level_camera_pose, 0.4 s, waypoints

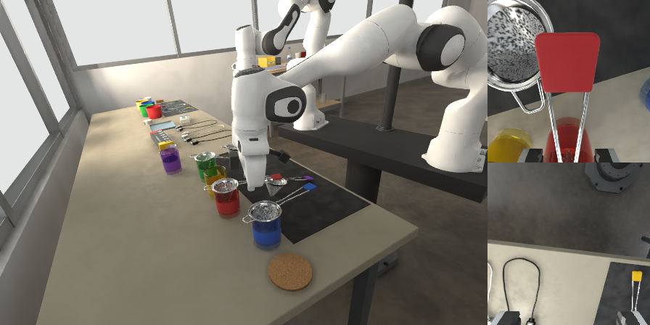R 7 217 1202, 0 100 0, 57 0 -82, 80. L -20 337 573, -10 99 -2, 14 0 -99, 42. Camera 430, -5 44 90, 99 10 0
R502554550500600500557500418080 L495584393490599498514500401042

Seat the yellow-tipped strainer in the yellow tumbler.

R502561538491599494556500417042 L501573390490599498515500401042
